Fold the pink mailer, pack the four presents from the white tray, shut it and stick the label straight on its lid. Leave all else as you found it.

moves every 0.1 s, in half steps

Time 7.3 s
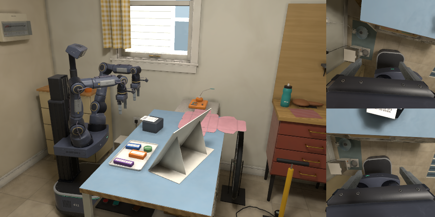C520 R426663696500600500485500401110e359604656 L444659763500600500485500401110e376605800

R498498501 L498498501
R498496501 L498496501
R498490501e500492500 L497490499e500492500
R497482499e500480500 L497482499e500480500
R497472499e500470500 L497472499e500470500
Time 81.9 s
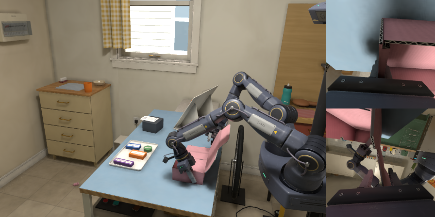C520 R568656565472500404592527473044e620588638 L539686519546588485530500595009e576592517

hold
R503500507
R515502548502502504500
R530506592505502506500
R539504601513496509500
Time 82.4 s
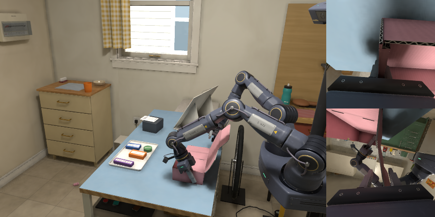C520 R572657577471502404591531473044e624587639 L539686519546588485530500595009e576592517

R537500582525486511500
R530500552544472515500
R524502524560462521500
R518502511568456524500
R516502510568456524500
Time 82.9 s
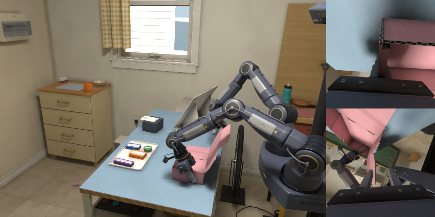C520 R578658588494542410586548517044e626571632 L539686519546588485530500595009e576592517

R508502514570456523500
R499500513572456524500
R476498515572456524500
R454496514570456523460
R430494514569456522460
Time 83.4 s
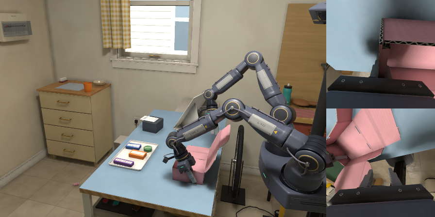C520 R573658592509588453558534574044e625554615 L539686519546588485530500595009e576592517

R414492513567458522460 L511510495
R398496507560464521500
R386506501548470518500
R380518491532480512466
R374526484518490505500
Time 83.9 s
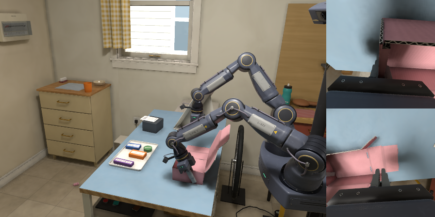C520 R547658594502600493533505594005e610554602 L539686519546587485530500595009e576592517

R375530482510496502500
R377532481508496503500
R400528482
R428520486503498503500
R462510493
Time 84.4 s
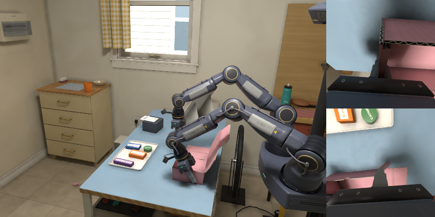C520 R518665590500600500530500595000e590570594 L539686519546587485530500595009e576592517

R488504497
hold
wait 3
R502500499
R504500498
hold
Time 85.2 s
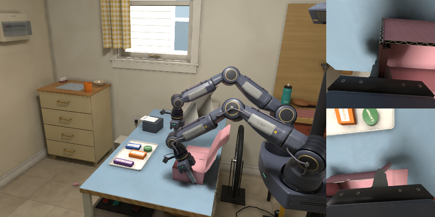C520 R518665590500600500530500595000e588572594 L539686519546587485530500595009e576592517

hold
hold
R497540497e483530506
R492580497500498500500
R495606498
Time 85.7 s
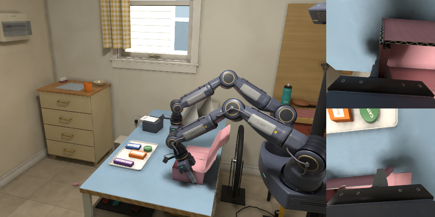C520 R517676589500600500529500596000e586577594 L539686519546588485530500595009e576592517

R501596502500496500500
R521562517495496502500
R540520530489498505500
R557494529479500507500
R568492515471500509500
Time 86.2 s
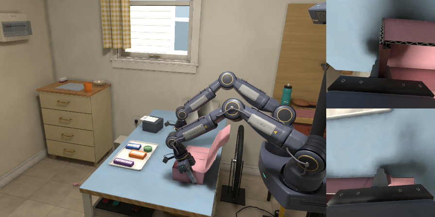C520 R524686594498600492527508596000e588580603 L538686519546587485530500595009e576592517

R569494497461500511500
R563494478457500511500
R554494458453500512500
R541494440453500512500
R523496430457500511500
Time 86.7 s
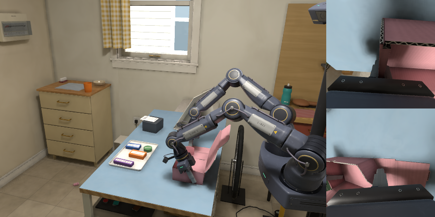C520 R539685585486587453524549584000e604580623 L538686519546587485531500595009e576592517

R505496428463500510500
R486498436470500507500
R473500444475500507500
R463502457480500505500
R465502472485500505500
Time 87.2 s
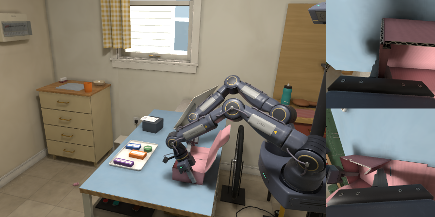C520 R533685572481573434521568570000e604593629 L538686519546587485530500595009e576592517

R479500483
R503500501496500502500
R537500529495500502500e540512535
R573500564490500502500
R607498601492500501500
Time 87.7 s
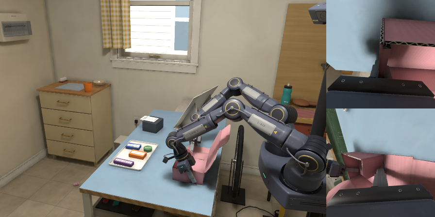C520 R542685580480568429519574565000e611597635 L538686519546587485530500595009e576592517

R631492614
R646494585
R640500533
R596506459
R540506414
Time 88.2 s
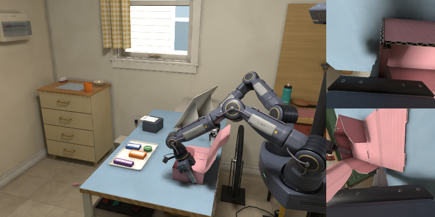C520 R571685588479567429518574564000e636590644 L538686519546587485530500595009e576592516

R486502436
R450500487
R430498505500500500500
R427496489
R433496462
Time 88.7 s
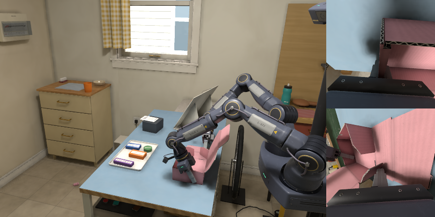C520 R558685582480567429518574564000e626592642 L539686519546587486529500596009e576592517

R445498441
R468498433
R490498434
R510500440
R520500447
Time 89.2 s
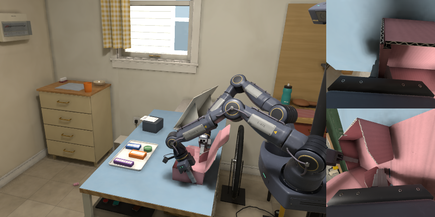C520 R553685567480567429519574565000e615593637 L538686519546587485530500595009e576592517

hold
R501498497
R481498540e509512509
R467494578504500498500
R476478612529500491500
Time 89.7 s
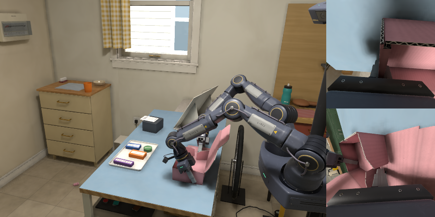C520 R550685576480569430519572566000e616593638 L538686519546587485530500595009e576592517

R494460628559500484500
R515456645579500480500
R533470650582500478500
R534496625570500479500
R525516590556500483500e469468446
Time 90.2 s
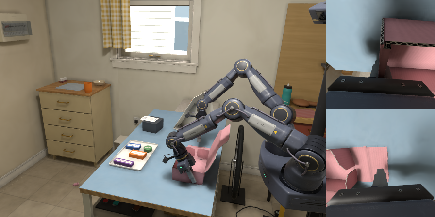C520 R555679609496598483527517595000e613566620 L538686519546587485530500595009e576592517

R517522558543500487500e467490460
R513518538532500492500
R508508518518500496500
hold
hold
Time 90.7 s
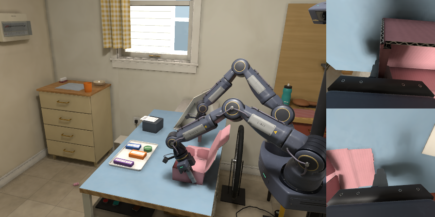C520 R557682617500600502528498596000e608564613 L538686519546587485530500595009e576592517

hold
hold
hold
R501500497
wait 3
R501518493500498500500
R500538491
